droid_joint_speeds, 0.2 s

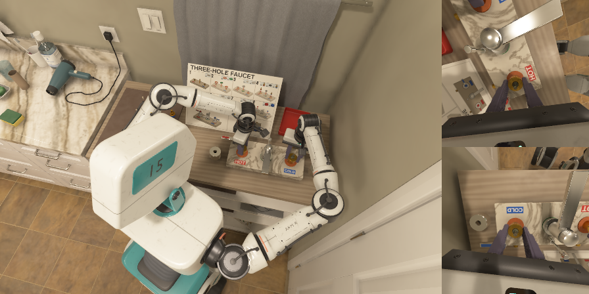R joints 100 31 -100 70 100 -88 -154, 571 -216 75, 0 0 -100, -21 98 0, 38. L joints 120 -2 -129 75 -46 66 154, 490 -12 74, 0 0 -100, -99 -13 0, 38. Torso joints 292. Base. Camera -54 -275 1115, 41 29 -86, 56 -83 -1

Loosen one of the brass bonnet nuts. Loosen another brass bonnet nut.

[0.00, 0.00, 0.00, 0.00, 0.00, 0.00, 0.00, 0.63, 0.00, 0.00, 0.00, 0.00, 0.00, 0.00, 0.00, 0.59, 0.000, 0.000, 0.000, 0.00]
